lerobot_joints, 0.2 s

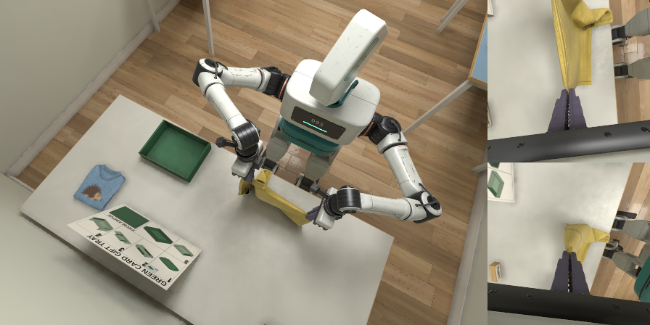R joints 129 34 -101 90 -57 92 146, 456 -128 308, 8 15 -99, -100 0 -8, 3. L joints 100 38 -74 100 -79 100 -24, 456 130 225, 8 -14 -99, -100 -1 -8, 3. Torso joints 281. Base. Camera 732 -34 1196, -33 -15 -93, -47 88 3
{"right_j1.pos": 129.3, "right_j2.pos": 34.2, "right_j3.pos": -100.8, "right_j4.pos": 90.3, "right_j5.pos": -56.9, "right_j6.pos": 92.1, "right_j7.pos": 146.2, "right_grip.pos": 2, "left_j1.pos": 99.6, "left_j2.pos": 37.8, "left_j3.pos": -74.0, "left_j4.pos": 100.4, "left_j5.pos": -78.9, "left_j6.pos": 100.3, "left_j7.pos": -24.3, "left_grip.pos": 3, "t1.pos": 281.4, "forward.pos": 0.0, "left.pos": 0.0, "turn_left.pos": 0.0}

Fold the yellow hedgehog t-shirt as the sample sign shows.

{"right_j1.pos": 127.4, "right_j2.pos": 32.8, "right_j3.pos": -101.9, "right_j4.pos": 88.9, "right_j5.pos": -59.5, "right_j6.pos": 90.6, "right_j7.pos": 145.0, "right_grip.pos": 2, "left_j1.pos": 98.2, "left_j2.pos": 36.6, "left_j3.pos": -75.7, "left_j4.pos": 98.5, "left_j5.pos": -82.3, "left_j6.pos": 99.0, "left_j7.pos": -26.2, "left_grip.pos": 1, "t1.pos": 281.4, "forward.pos": 0.0, "left.pos": 0.0, "turn_left.pos": 0.0}
